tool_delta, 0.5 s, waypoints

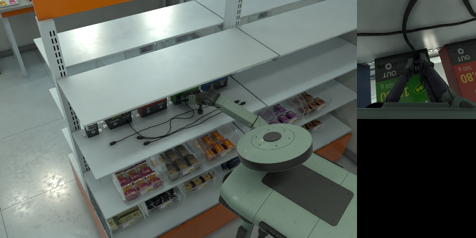R 53 1200 1489, -52 58 63, -84 -21 -50, 12. Base. Camera 1251, 1 67 74, 100 -1 0

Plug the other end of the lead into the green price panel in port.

R495500512500499500488 B500500500
